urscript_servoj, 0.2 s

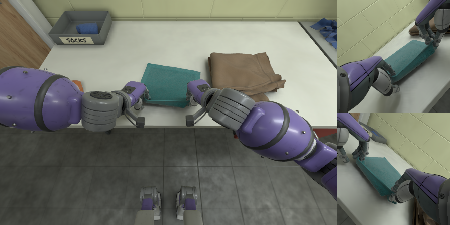R joints 52 42 -52 138 9 -82 52, 427 -81 841, 17 4 -98, 96 24 18, 0, tips 15 39 126, 22 52 126, 5 51 125, -13 47 122. L joints 110 51 -116 138 10 -70 96, 425 97 834, 17 -5 -98, -95 24 -18, 16, tips 15 -30 125, 22 -66 126, 3 -58 124, -12 -61 122. Torso joints 392. Base. Head 0 62. Camera 163 0 1252, 47 0 -88, 0 -100 0
servoj([0.9128, 0.7246, -0.8992, 2.4047, 0.1510, -1.4391, 0.9136]) # right
rq_move(255) # right
set_thumb([0.015, 0.039, 0.126]) # right
set_index([0.022, 0.052, 0.126]) # right
set_middle([0.005, 0.051, 0.125]) # right
set_ring([-0.013, 0.047, 0.122]) # right
servoj([1.9200, 0.8862, -2.0303, 2.4074, 0.1798, -1.2270, 1.6689]) # left
rq_move(211) # left
set_thumb([0.015, -0.030, 0.125]) # left
set_index([0.022, -0.066, 0.126]) # left
set_middle([0.003, -0.058, 0.124]) # left
set_ring([-0.012, -0.061, 0.122]) # left
set_torso([0.392])
set_base([0.000, 0.000, 0.0000])
set_head([0.0015, 1.0832])

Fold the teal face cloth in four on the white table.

servoj([0.9114, 0.7269, -0.8985, 2.4039, 0.1519, -1.4364, 0.9133]) # right
set_thumb([0.020, 0.083, 0.101]) # right
set_index([0.018, 0.024, 0.112]) # right
set_middle([0.005, 0.038, 0.119]) # right
servoj([1.9129, 0.9197, -2.0395, 2.4073, 0.1623, -1.2008, 1.6579]) # left
rq_move(190) # left
set_thumb([0.015, -0.026, 0.125]) # left
set_index([0.021, -0.068, 0.124]) # left
set_middle([0.005, -0.074, 0.126]) # left
set_ring([-0.012, -0.067, 0.122]) # left
set_base([0.000, 0.000, 0.0001])
